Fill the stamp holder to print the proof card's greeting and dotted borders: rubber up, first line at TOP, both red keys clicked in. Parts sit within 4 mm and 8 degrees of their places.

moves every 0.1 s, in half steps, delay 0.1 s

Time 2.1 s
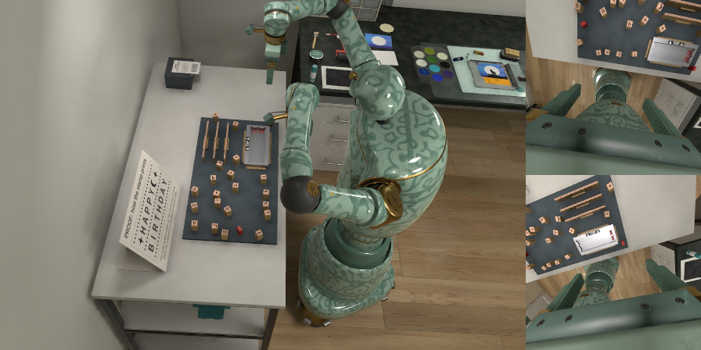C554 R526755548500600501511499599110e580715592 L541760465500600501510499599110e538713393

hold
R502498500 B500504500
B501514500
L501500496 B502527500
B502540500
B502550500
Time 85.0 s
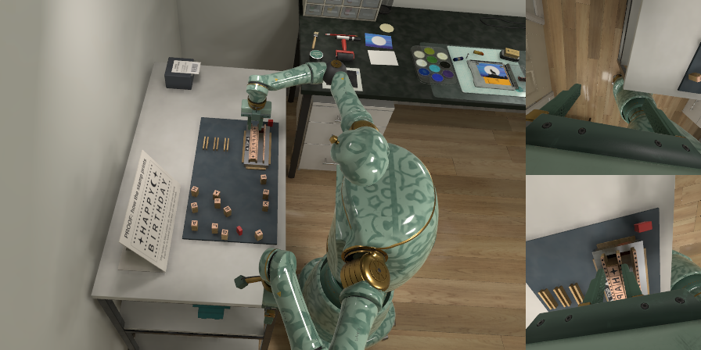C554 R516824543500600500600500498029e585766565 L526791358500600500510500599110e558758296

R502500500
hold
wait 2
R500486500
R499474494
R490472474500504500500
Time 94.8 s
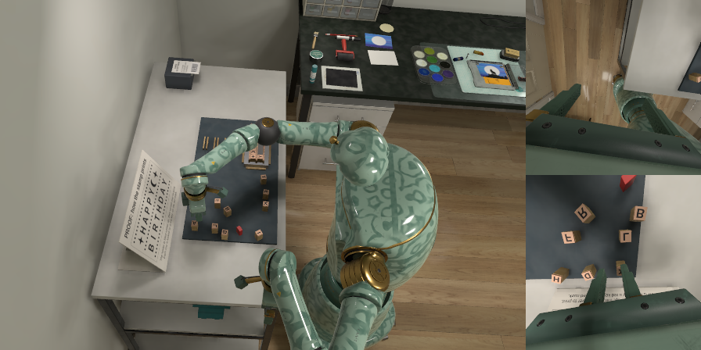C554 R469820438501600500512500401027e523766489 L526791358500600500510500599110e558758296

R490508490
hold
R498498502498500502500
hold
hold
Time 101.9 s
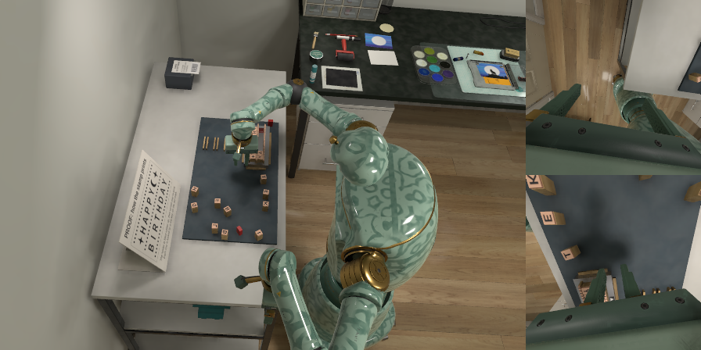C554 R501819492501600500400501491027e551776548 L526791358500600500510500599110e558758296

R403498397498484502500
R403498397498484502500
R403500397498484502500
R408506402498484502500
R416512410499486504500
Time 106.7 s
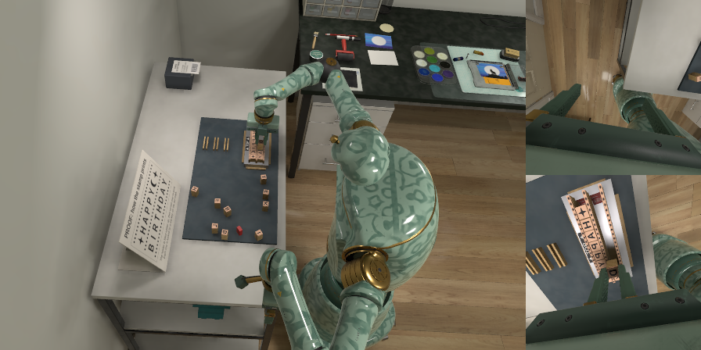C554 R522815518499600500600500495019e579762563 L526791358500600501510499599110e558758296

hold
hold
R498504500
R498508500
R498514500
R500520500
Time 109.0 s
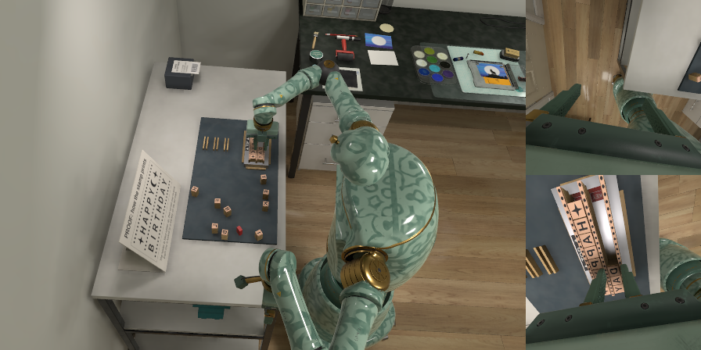C554 R522824518500600500600500498027e578765563 L526791358500600500510500599110e558758296

R482472482500504502500
R460478466500508500500
R434488445500512500500
R414496429500514500500
R402498420498516500500
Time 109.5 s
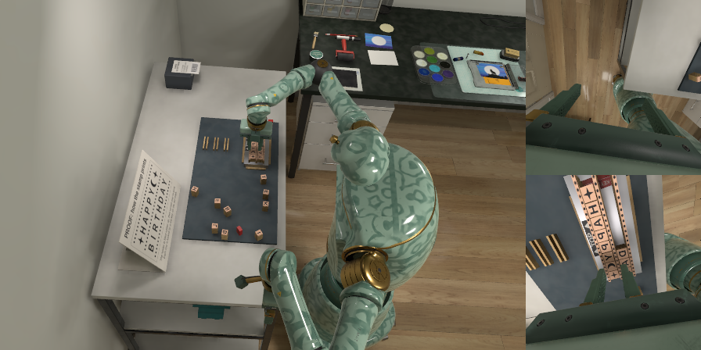C554 R514819512500600500600500493027e568762559 L526791358500600500510500599110e558758296

R401498418498516500500
R401498416500516502500
R401498416500516502500
R401498416498516502500
R401500418498516502500
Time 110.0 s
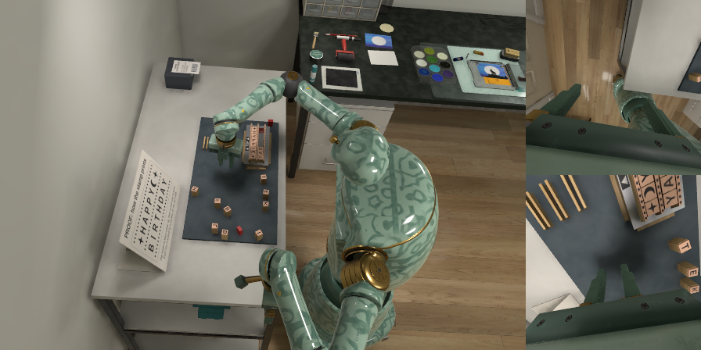C554 R488818490501600500598499478027e542761538 L526791358500600500510500599110e558758296

R407506423500516502500
R414512429500514502500
R439514448499510504500
R465514473499506504500
R486508491
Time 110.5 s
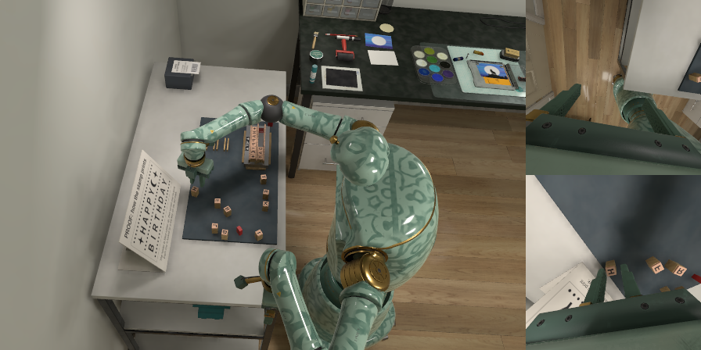C554 R466821471501600500594499466027e526763510 L526792358500600500510500599110e558758296

hold
hold
R500500502
hold
hold
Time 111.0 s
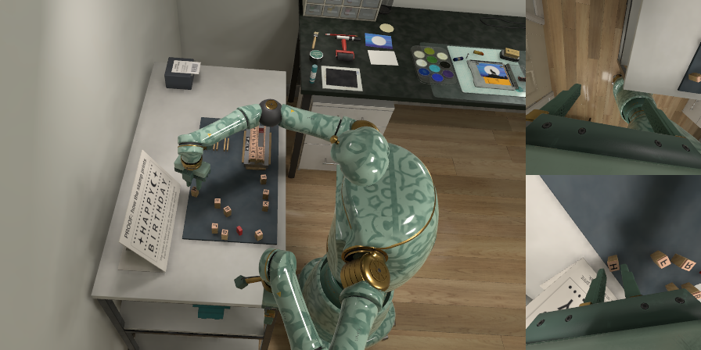C554 R464822470500600500594500465027e526764508 L526791358500600500510500599110e558758296

R502508500
R502516500500498500500
R500520502
R500518502
R500514500
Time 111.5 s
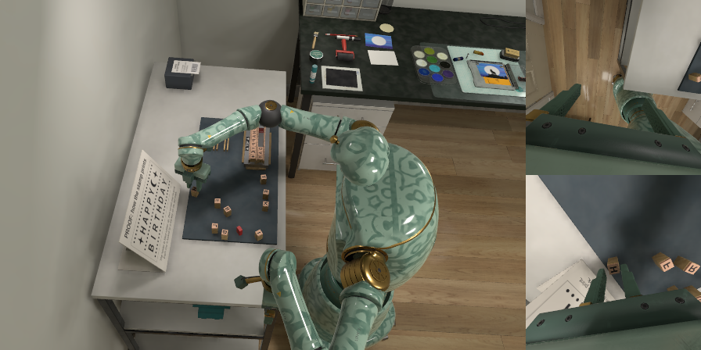C554 R464825470500600500594500466027e526766508 L526791358500600500510500599110e558758296

R502508500
R502504500
hold
hold
R500498500500500500473
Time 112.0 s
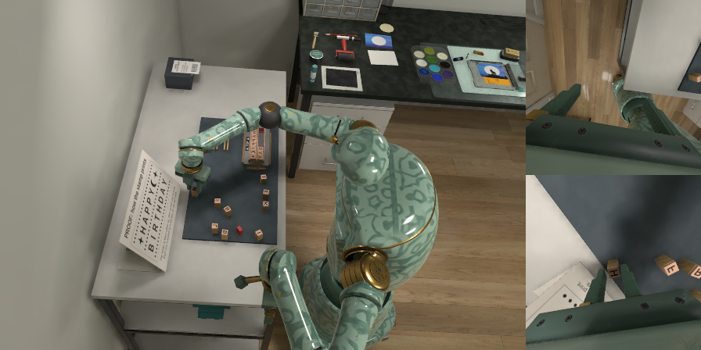C554 R464827470500600500594500466027e526767508 L526791358500600500510500599110e558758296

hold
hold
hold
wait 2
R502476500
R502452500
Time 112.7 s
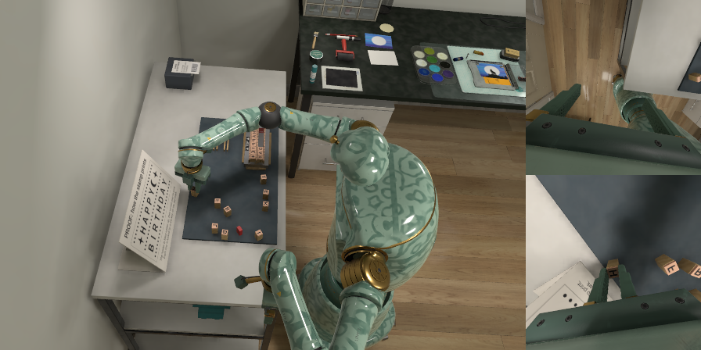C554 R464827470500600500594500466019e526767508 L526791358500600500510500599110e558758296

R504432501500502500500
R512432506500510500500
R528454524500536500500
R547482543500564498500
R565498561500588498500
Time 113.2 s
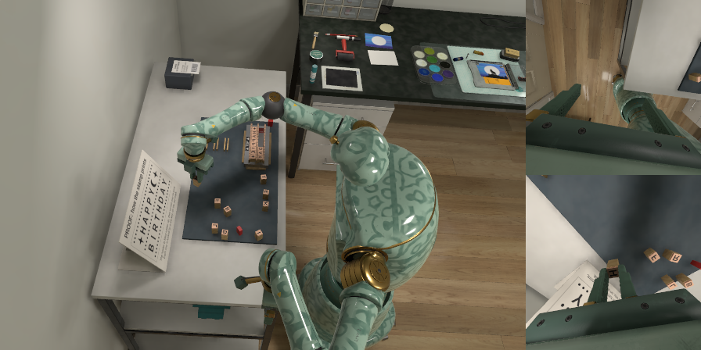C554 R467813474499600500586501449019e527759512 L526791358500600501510499599110e558758296

R577500569500604498500
R585500575500612498500
R585500575499614496500
R582502574499612496500e566530584
R582500574499614496500
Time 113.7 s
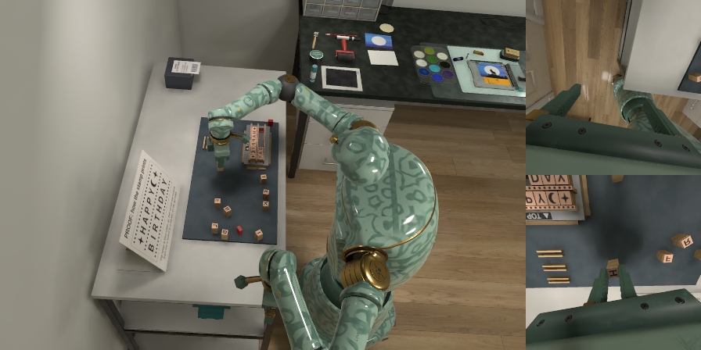C554 R487813492499600500509500400019e541762537 L526791358500600501510499599110e558758296

R585502575499614496500
R585500575500614498500
R585500575502614498500
R582502574499614496500
R579506570499608496500
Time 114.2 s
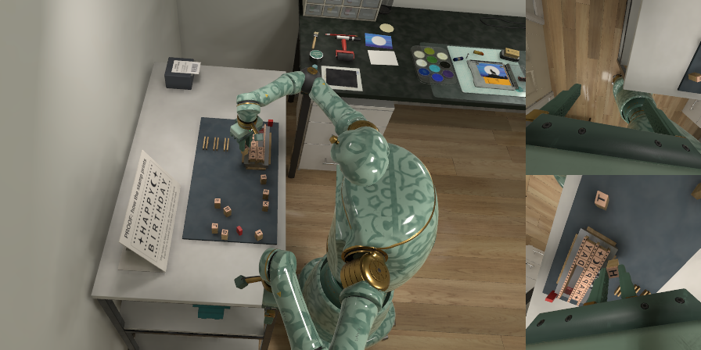C554 R509813511499600500420499440019e562769556 L526791358500600501510499599110e558758296

R574508565500600498500
R551508546500570498500
R531508528500542498500
R513506511500518498500
hold
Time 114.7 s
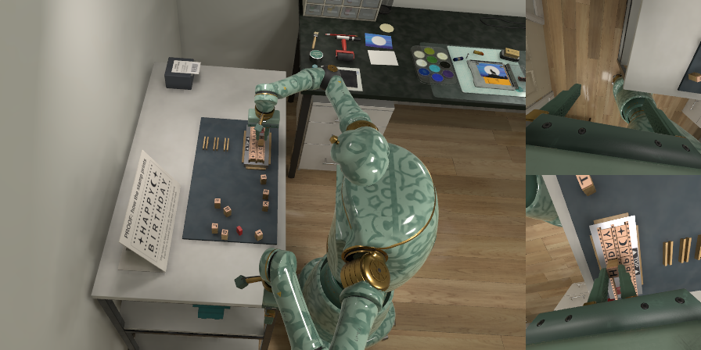C554 R522815523500600500400500502019e581771564 L526791358500600501510499599110e558758296

hold
hold
R500504500
R500510500
R500518500
R500522500
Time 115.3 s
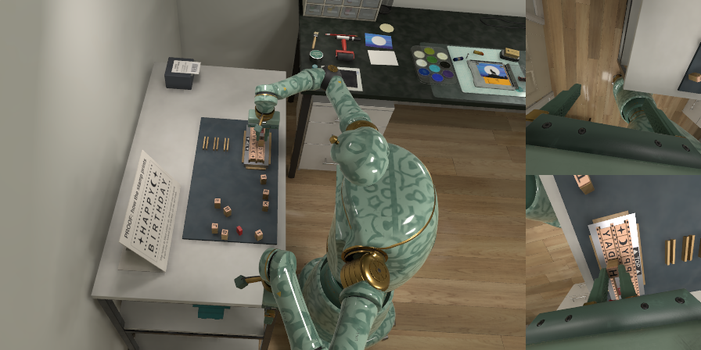C554 R522817523500600500400500502019e582772564 L526791358500600500510500599110e558758296

R500526500
R500528500
R500524500
R500518498
hold
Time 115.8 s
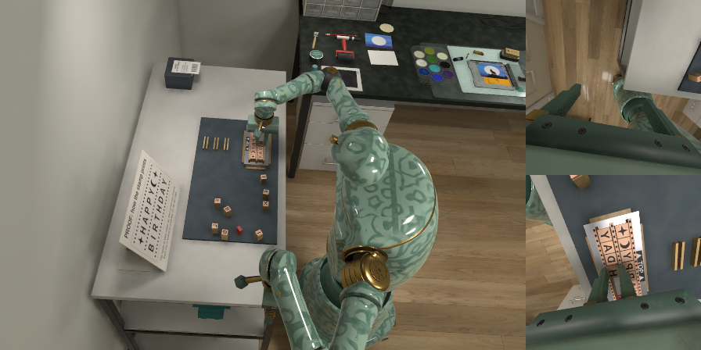C554 R522823523500600500400500502019e582774564 L526791358500600500510500599110e558758296

hold
hold
R500500500500500500510
R500500500500500500508
hold
hold
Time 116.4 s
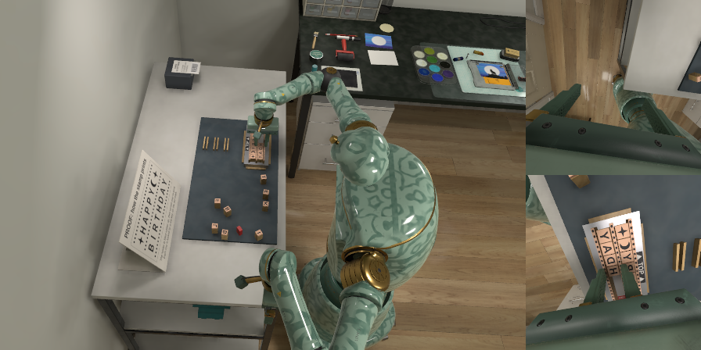C554 R522824523500600500400500502027e582774564 L526791358500600500510500599110e558758296

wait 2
R500496500
R500486500
R501474494
R504472472500496500500
R506478443500492500500
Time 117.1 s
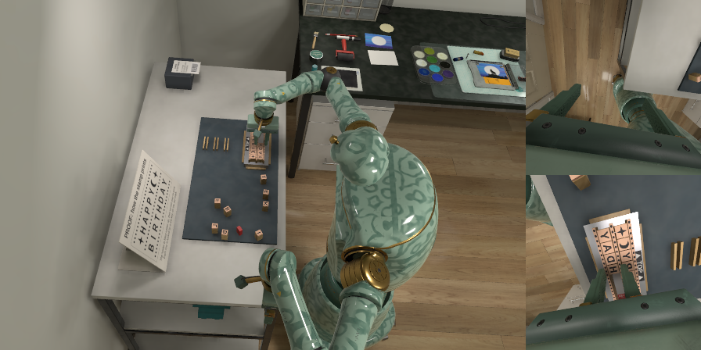C554 R522821523500600500400500502027e581773564 L526791358500600500510500599110e558758296

R506488408500488500500
R508498381500486500500
R510506373500484500500e406510456
R511512383500486500500
R507514414500490500500
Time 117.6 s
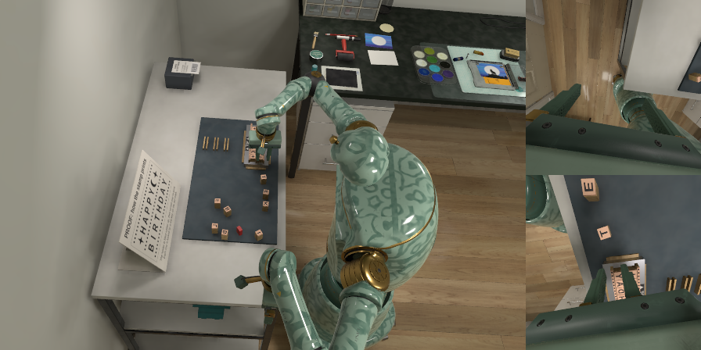C554 R524819499500600500400500492027e565775557 L526791358500600500510500599110e558758296

R505512452500494500500
R504508481
hold
R500500500
hold
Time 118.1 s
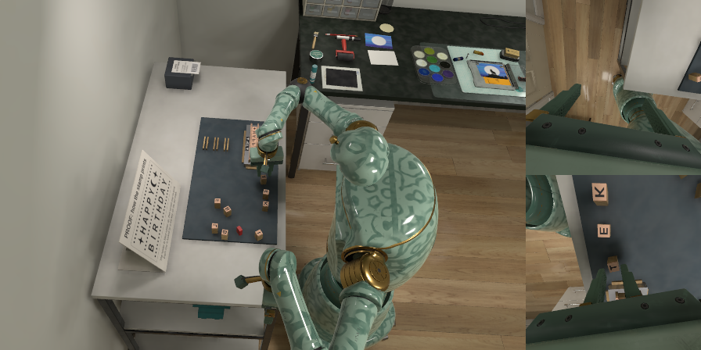C554 R525822486500600501401500487027e555777551 L526791358500600500510500599110e558758296

R500500500
R500508500498498500500
R500516502
R502518502500498500500
R502516502
R500514500
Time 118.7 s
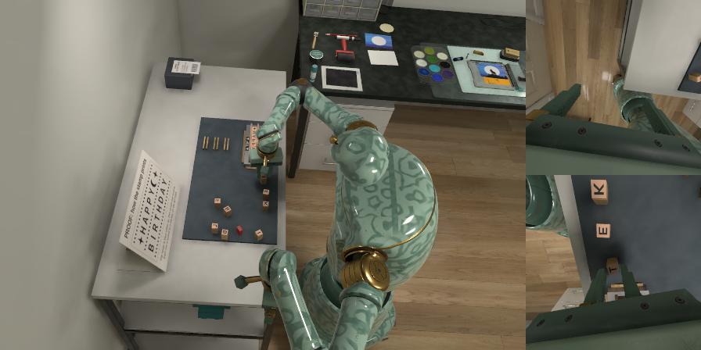C554 R525824486500600500401500485027e556779551 L526791358500600500510500599110e558758296

R500510500
hold
hold
R502498500500500500473
hold
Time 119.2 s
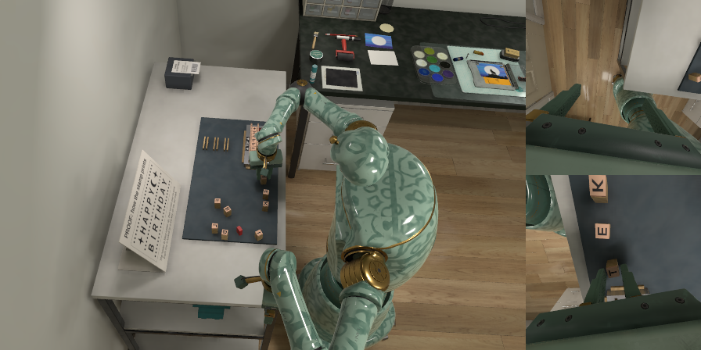C554 R525827486500600500401500485027e556780551 L526791358500600500510500599110e558758296

R500500500
hold
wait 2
R502476500
R502452500
R502436502500496500500
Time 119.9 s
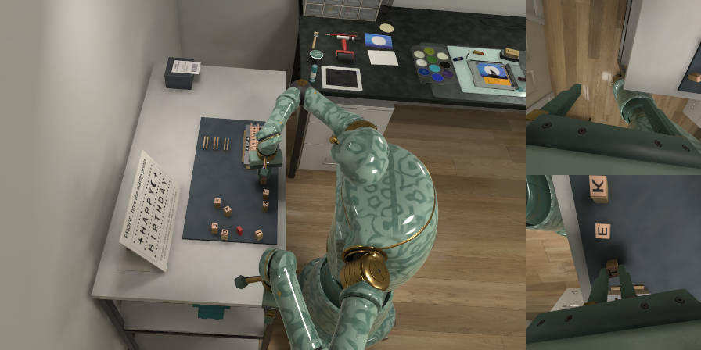C554 R525825486500600500401500485019e556779551 L526791358500600500510500599110e558758296

R501436506500488500500
R500458518500462500500
R497482533500434500500
R498498548500406500500
R498500556500390500500
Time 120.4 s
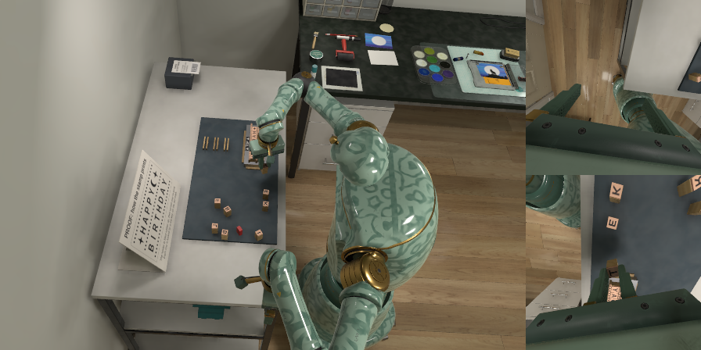C554 R525813490500600500408500460019e558771553 L526791358500600500510500599110e558758296

R497498558502382502500
R497498558502380502500
R497498558500380500500
R497500558500380500500
R497500558500380502500
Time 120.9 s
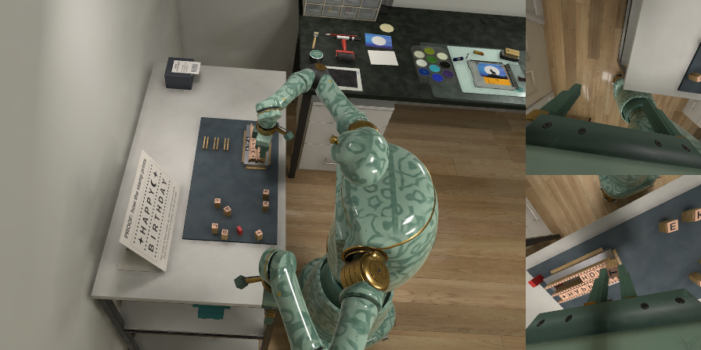C554 R524813505500600500489500401019e570766560 L526791358500600501510499599110e558758296

R497498558500380502500
R497498558502380502500
R499500558502382502500
R498502556502384500500
R497504550500396500500
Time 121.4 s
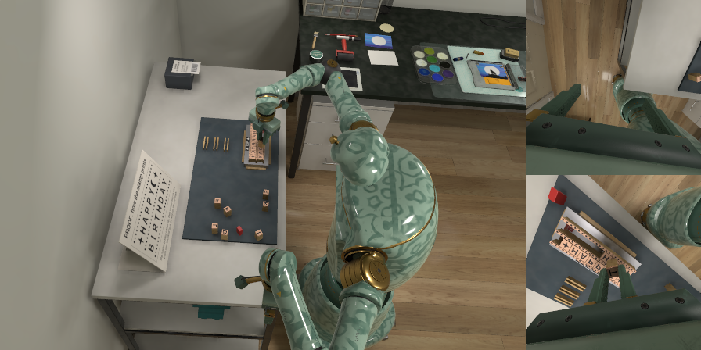C554 R523813520500600500582500443019e581765563 L526791358500600500510499599110e558758296

R498506535500426500500
R500508520500458502500
R500504508502482502500
R500500502
hold
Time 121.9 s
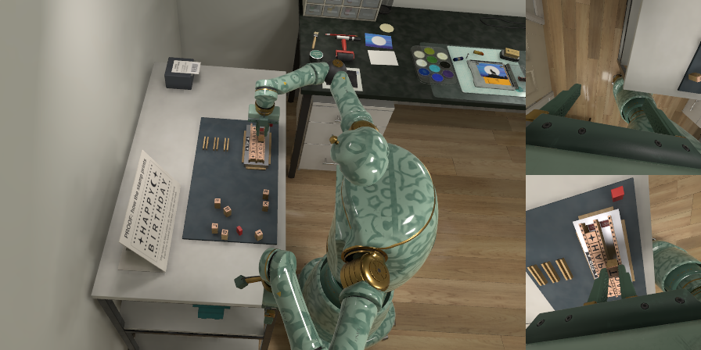C554 R522815528500600500600500498019e585765564 L526791358500600500510500599110e558758296

hold
R502502500
R502506500
R502510500
R502514500
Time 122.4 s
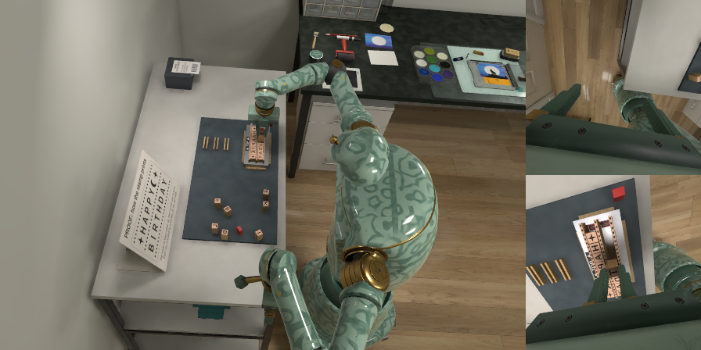C554 R522816528500600500600500498019e585765564 L526791358500600500510500599110e558758296

R502520500
R500526498
R500526498
R500524498
R500516500
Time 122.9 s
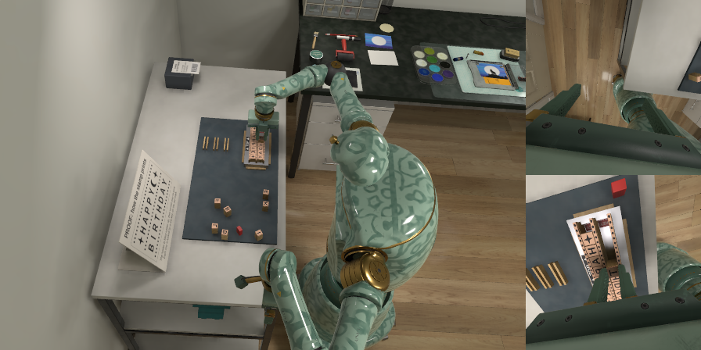C554 R522822528500600500600500498019e585767564 L526791358500600500510500599110e558758296

R500510500
R500504500
hold
hold
R500500500500500500510
R500500500500500500508
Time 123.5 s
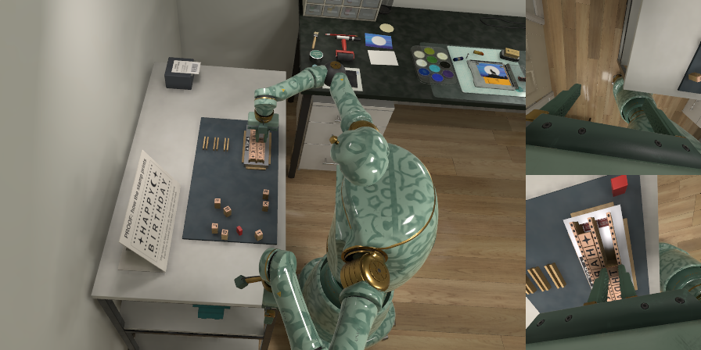C554 R522824528500600500600500498019e585768565 L526791358500600500510500599110e558758296

hold
hold
hold
hold
R500486500e500488500
R499474494500498500500
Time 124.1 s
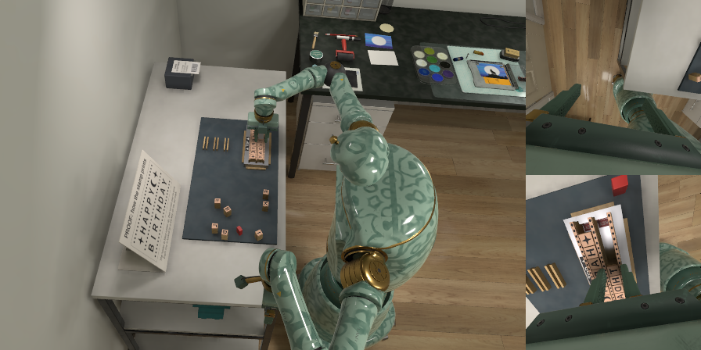C554 R522824528500600500600500498027e585768564 L526791358500600500510500599110e558758296

R490470474500494500500
R481478445500486500500
R468488411500478500500
R458496385500472500500
R453500371500470500500
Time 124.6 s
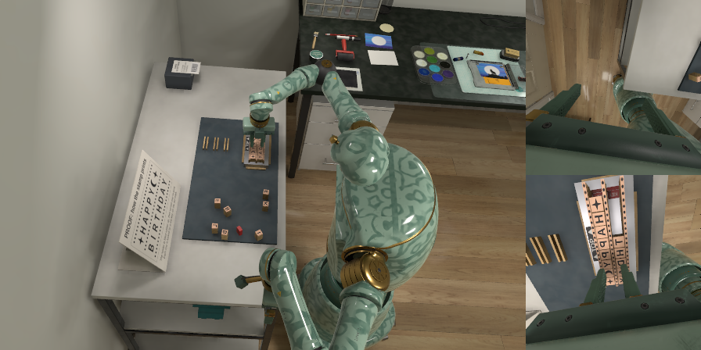C554 R517819514500600501600500510027e575764562 L526791358500600500510500599110e558758296

R451498365498470500500
R451498365498468500500
R452500367498468500500
R452500367498468500500
R454500369498468500500
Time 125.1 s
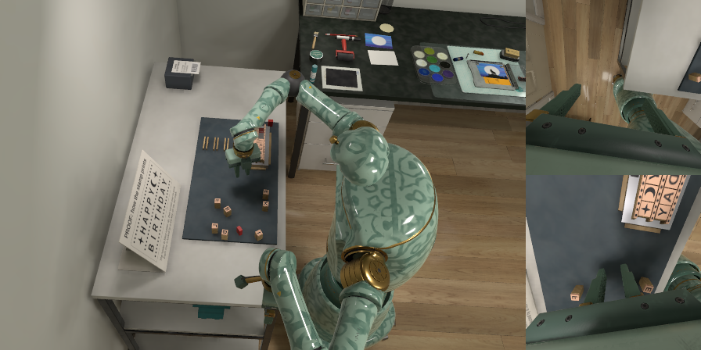C554 R504819480501600501593499537027e546762543 L526791358500600500510500599110e558758296

R455504373498470502500
R457510383498472502500
R469514417498480502500
R484514454498490500500
R492508483498496500500
